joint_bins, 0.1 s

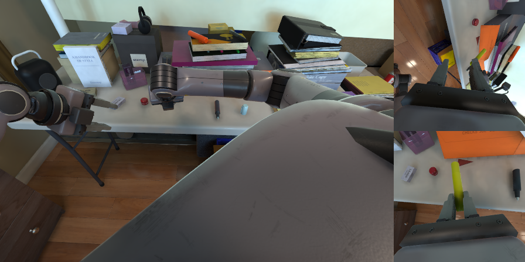R joints 60 47 -65 105 -148 91 82, 543 -311 112, 55 -34 -77, -53 -85 0, 22. L joints 68 4 -60 73 -112 64 78, 535 -114 171, 23 -66 -71, 24 -67 70, 50. Torso joints 304. Camera 117 -54 487, 50 -46 -73, -68 -73 0

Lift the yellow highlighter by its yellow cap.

128 130 128 136 130 125 122 1 128 128 128 128 128 128 128 137 128
